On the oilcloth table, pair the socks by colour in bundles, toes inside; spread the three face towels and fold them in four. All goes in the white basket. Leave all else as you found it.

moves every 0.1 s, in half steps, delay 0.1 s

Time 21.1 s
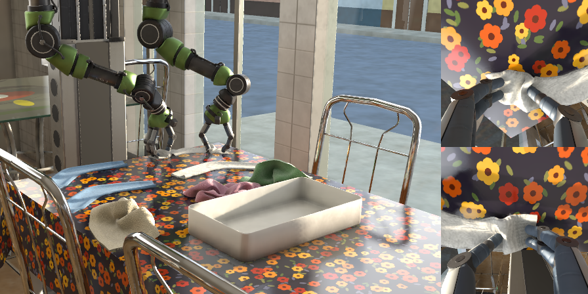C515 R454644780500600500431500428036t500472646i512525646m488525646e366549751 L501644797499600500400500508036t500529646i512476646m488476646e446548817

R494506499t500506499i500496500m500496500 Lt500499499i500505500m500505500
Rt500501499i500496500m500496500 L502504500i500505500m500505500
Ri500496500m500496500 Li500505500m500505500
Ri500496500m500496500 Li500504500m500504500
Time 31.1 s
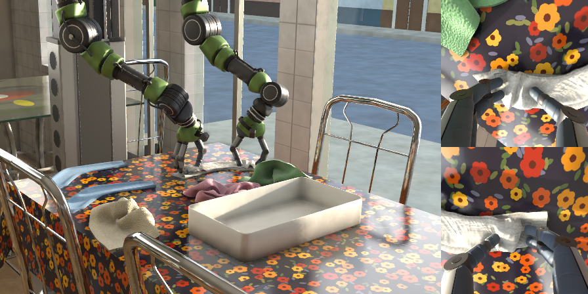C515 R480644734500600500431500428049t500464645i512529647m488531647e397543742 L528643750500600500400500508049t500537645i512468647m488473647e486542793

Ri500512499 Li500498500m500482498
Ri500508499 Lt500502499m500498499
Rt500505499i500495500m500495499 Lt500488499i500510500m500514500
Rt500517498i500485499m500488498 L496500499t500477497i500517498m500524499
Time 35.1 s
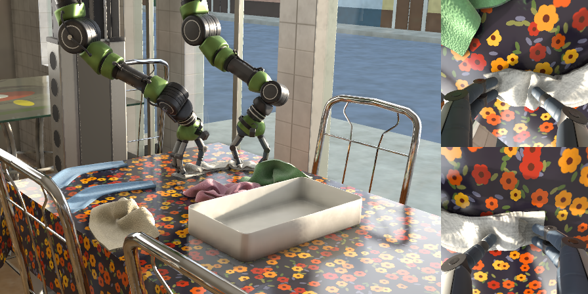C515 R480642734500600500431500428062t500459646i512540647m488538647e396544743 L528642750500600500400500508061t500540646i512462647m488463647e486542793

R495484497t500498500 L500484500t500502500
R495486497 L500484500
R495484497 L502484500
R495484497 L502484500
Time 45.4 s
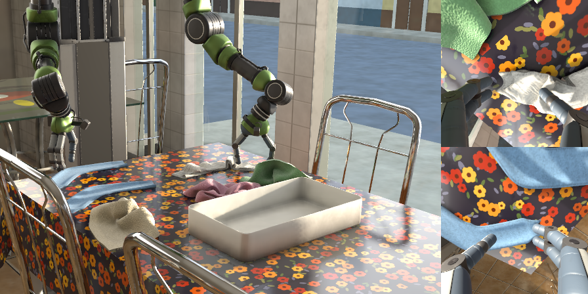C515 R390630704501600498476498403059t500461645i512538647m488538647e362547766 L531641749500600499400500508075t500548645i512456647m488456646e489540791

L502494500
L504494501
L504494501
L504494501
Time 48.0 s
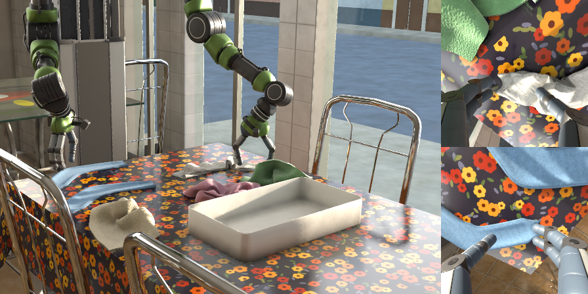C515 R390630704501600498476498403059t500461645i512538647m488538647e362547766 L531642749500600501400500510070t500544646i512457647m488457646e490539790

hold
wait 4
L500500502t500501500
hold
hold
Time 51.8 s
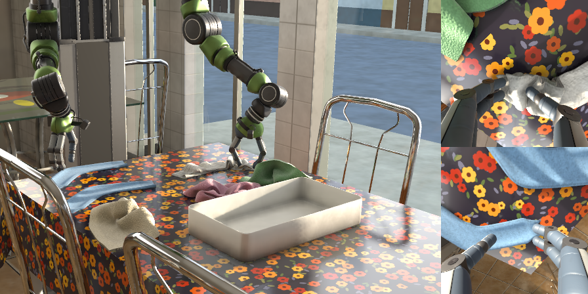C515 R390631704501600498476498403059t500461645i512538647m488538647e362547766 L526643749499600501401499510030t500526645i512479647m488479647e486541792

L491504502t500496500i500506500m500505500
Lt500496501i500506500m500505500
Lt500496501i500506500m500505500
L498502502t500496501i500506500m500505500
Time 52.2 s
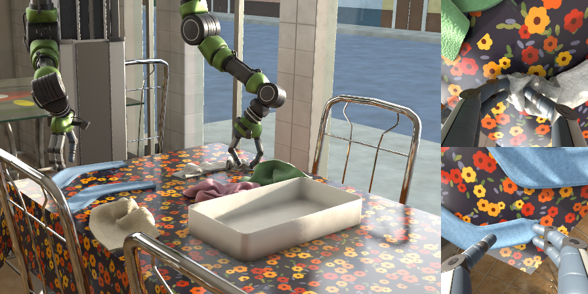C515 R390630704501600498476498403059t500461645i512538647m488538647e362547766 L525643749499600501401499510020t500522645i512485647m488484647e486542792

Lt500495500i500506500m500505500
Lt500494500i500506500m500505500
Lt500494500i500506500m500506500
Lt500495500i500506500m500506500
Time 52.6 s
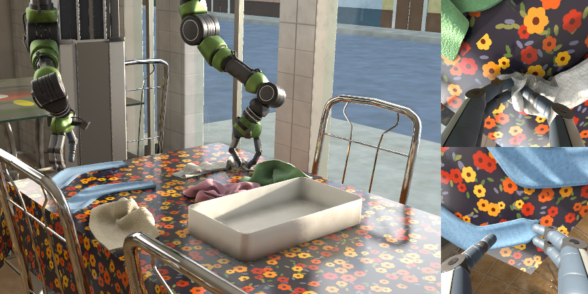C515 R390631704501600498476498403059t500461645i512538647m488538647e362547766 L525643749499600501401499510011t500518646i512491647m488489647e485542792

L500504502t500495500i500507500m500506500
Lt500500499i500506499m500506499
Lm500507500
Lt500490496i500509495m500508496
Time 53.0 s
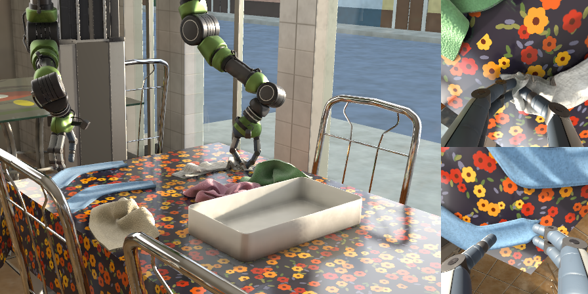C515 R390630704501600498476498403059t500461645i512538647m488538647e362547766 L525643749499600501401499510003t500516646i512496648m488495647e485542792

Lt500480491i500516491m500514492
Lt500471485i500522487m500520487
hold
Lm500519489
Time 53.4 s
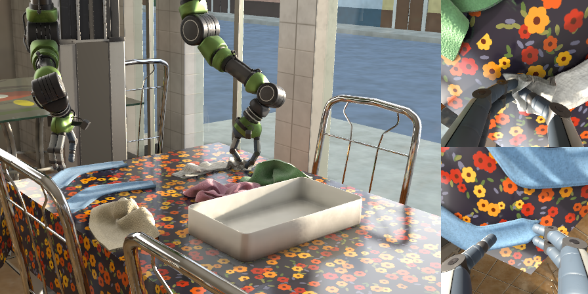C515 R390630704501600498476498403059t500461645i512538647m488538647e362547766 L525644749500600501401500510000t500513644i512498647m488497646e485542792

Lt500474487
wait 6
L498496502498500498500
L496488501499498496500
L492478500498498491500
L487468501499496487500
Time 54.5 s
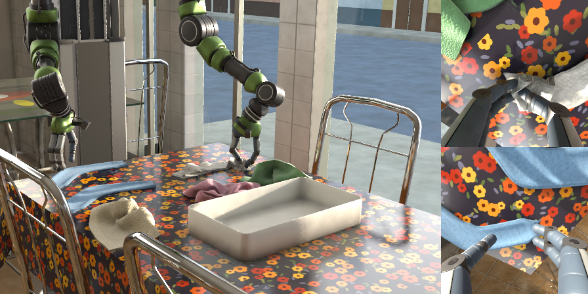C515 R391631704501600498476498403059t500461645i512538647m488538647e362547766 L525643749501600500400501509000t500513644i512498647m488497646e484543793

L481464502497494483500
L477464501498492481500
L473468501498490481500
L471472500500488482500
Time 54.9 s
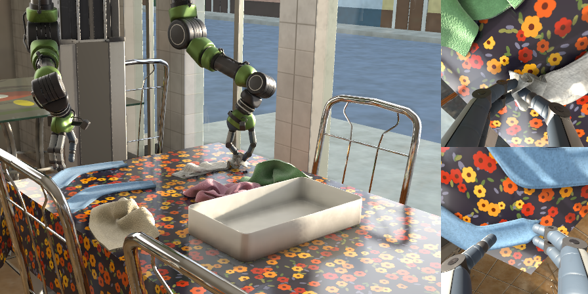C515 R390630704501600498476498403059t500461645i512538647m488538647e362547766 L522637749511599499401511506000t500513644i512498647m488497646e474546800

L469476502499488484500
L471480502499488484500
L475486501499490485500
L482490500498492489500
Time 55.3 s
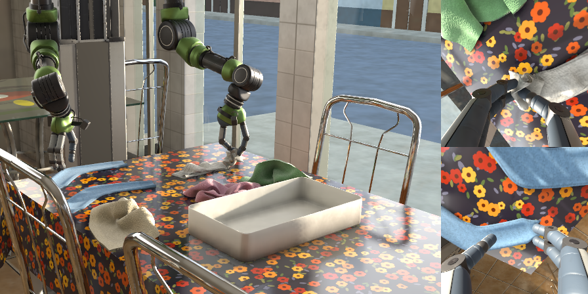C515 R390630704501600498476498403059t500461645i512538647m488538647e362547766 L517633749521598500402521499000t500513644i512498647m488497646e465548807

L489494502
hold
hold
hold
hold
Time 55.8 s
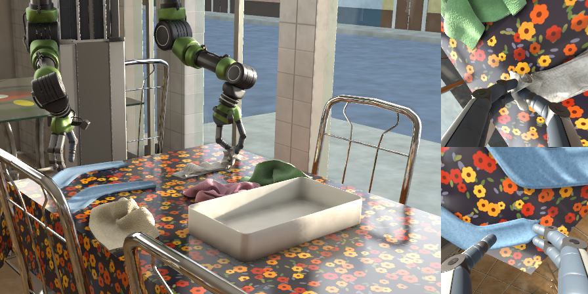C515 R390630704501600498476498403059t500461645i512538647m488538647e362547766 L516632749524597500403524496000t500512644i512498647m488497646e462548809

hold
hold
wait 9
L492500500501498496500
L485500501502496492500
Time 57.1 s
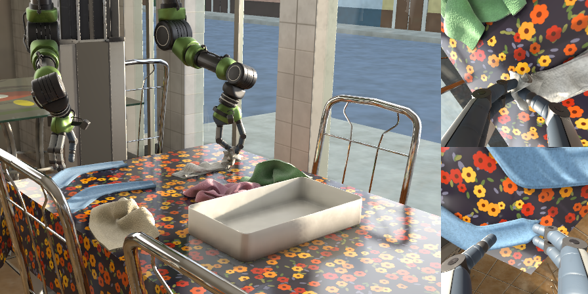C515 R390630704501600498476498403059t500461645i512538647m488538647e362547766 L516632749524597500403524496000t500512644i512498647m488497646e462548809

L477500501503492486500
L473500502502490482500
L467500503502488480500
L467502501502488480500
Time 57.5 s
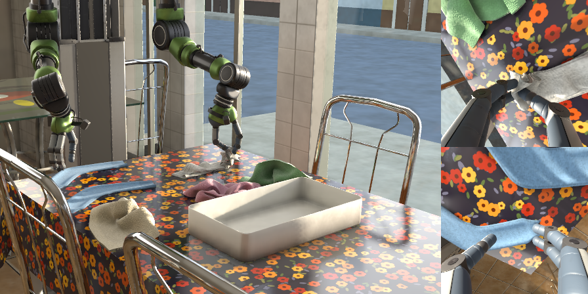C515 R390630704501600498476498403059t500461645i512538647m488538647e362547766 L512632749532595503406532492000t500512644i512498647m488496646e458549814

L467504499502488480500
L470508498502488482500
L469514500502488482500
L474518499501488484500
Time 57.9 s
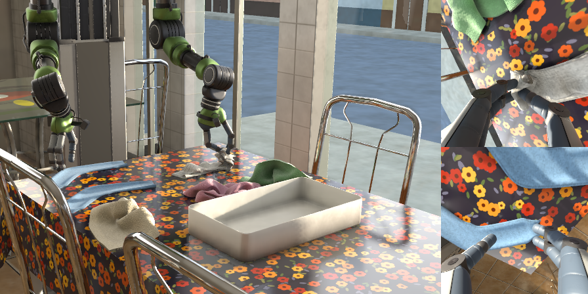C515 R390630704501600498476498403059t500461645i512538647m488538647e362547766 L507633749543590508411544486000t500512644i512497647m488496646e456548818

L476520499501490486500
L480520500502490488500
L484518501502492490500
L490514500
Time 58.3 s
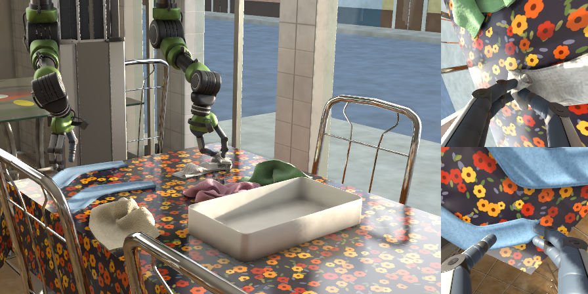C515 R390630704501600498476498403059t500461645i512538647m488538647e362547766 L504636749549586511416551481000t500512644i512497647m488496646e456548818

L494508499501498496500
hold
hold
hold
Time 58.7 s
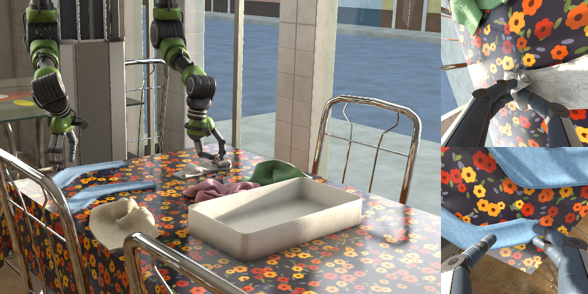C515 R390631704501600498476498403059t500461645i512538647m488538647e362547766 L502638748552584513418553480000t500512644i512497647m488496647e456548818

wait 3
L498498502500498502500t500478488i500519489m500517490
L498496502497498504500t500495497i500499497m500499498
L496492501496498507500t500521502i500476501m500478501
L495490503496500509500t500532502i500462500m500463500
L494490501496500509500t500536501i500463500m500465500
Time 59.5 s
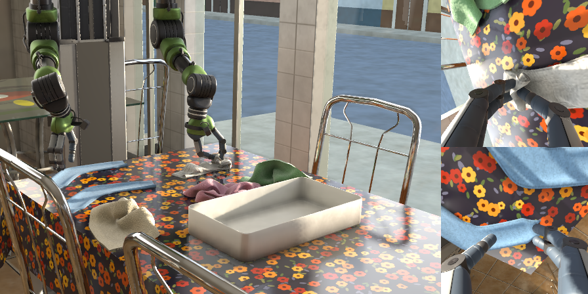C515 R390631704501600498476498403059t500461645i512538647m488538647e362547766 L502637748550586513417552479005t500514644i512492646m488491646e456548818

L494490501498500510500t500521500i500475499m500475499
L494488501498500510500t500508500
L494486501498500512500t500501500m500495500
L496486501496500511500
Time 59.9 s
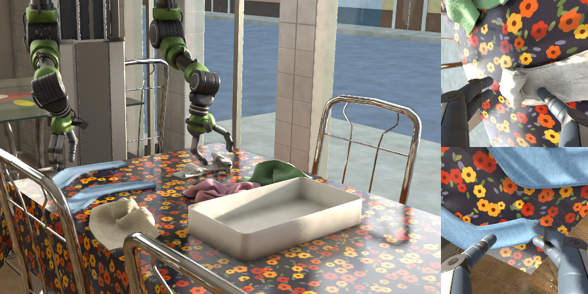C515 R390630704501600498476498403059t500461645i512538647m488538647e362547766 L501636748545589511414546478074t500547646i512456647m488456647e455548819

L498488502496500511500
L498488500498500510500
L500488500498500510500
L502488500498500510500
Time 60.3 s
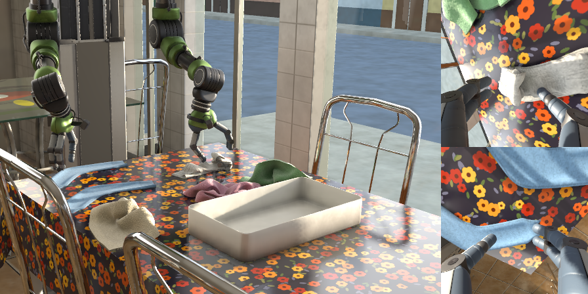C515 R390631704501600498476498403059t500461645i512538647m488538647e362547766 L500634748538592509411540477075t500547645i512454647m488454647e455548819

L504490503498500510500
L504490503498502512500
L504490503498502512500
L504490503496502511500
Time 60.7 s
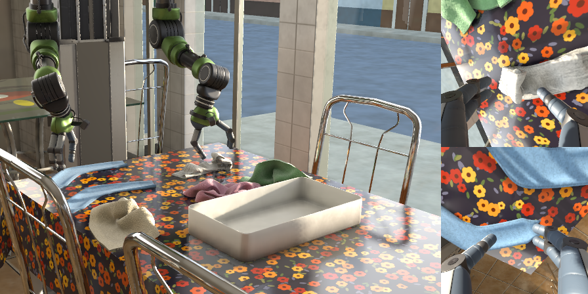C515 R390631704501600498476498403059t500461645i512538647m488538647e362547766 L501632748533594508409534477075t500547645i512454647m488454647e455548818

L505490503496500509500
L505490503498502510500
L507488504498502510500
L507490504498502510500
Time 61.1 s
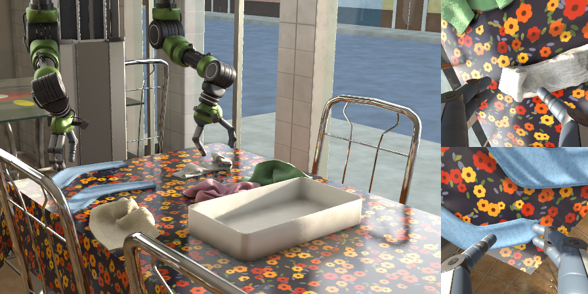C515 R390631704501600498476498403059t500461645i512538647m488538647e362547766 L501630748526596506407527477075t500547645i512454647m488454647e455548817

L509490504498502510500
L509492504498502510500
L511492504498502510500
L509494504
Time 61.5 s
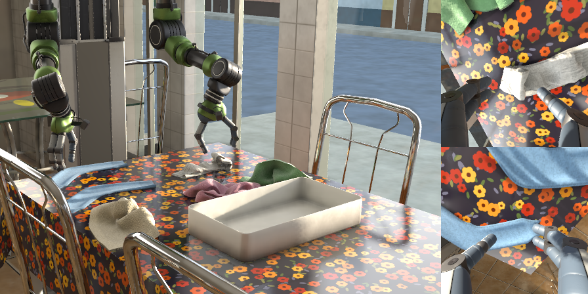C515 R390631704501600498476498403059t500461645i512538647m488538647e362547766 L503629749520598504405520478075t500547645i512454647m488454647e457549815

L505494503499502506500
hold
L500498502
L500500502
